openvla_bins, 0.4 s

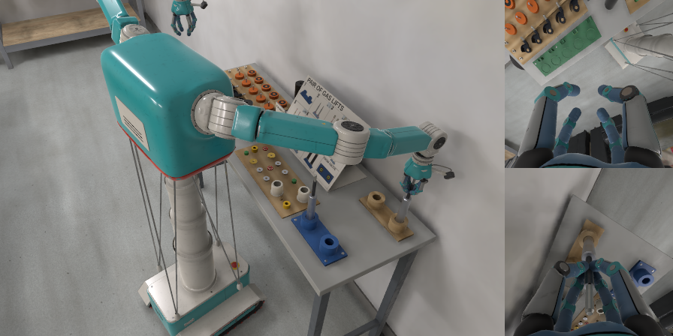R 510 69 1290, 1 74 67, -98 13 -13, 6, tips 0 -9 122, 10 0 123, 0 10 123, -10 0 123. L -271 -555 1620, 1 74 68, 62 53 -58, 40, tips 0 27 123, 26 0 123, 0 -26 123, -27 0 123. Base. Camera 1120, -1 -74 -67

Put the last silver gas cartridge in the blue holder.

126 106 107 128 128 128 0 128 132 125 123 128 122 128 123 122 133 128 122 128 128 128 128 128 128 81 128 128 128 128 128 128 128 128 128 128 128 128 128 128 128
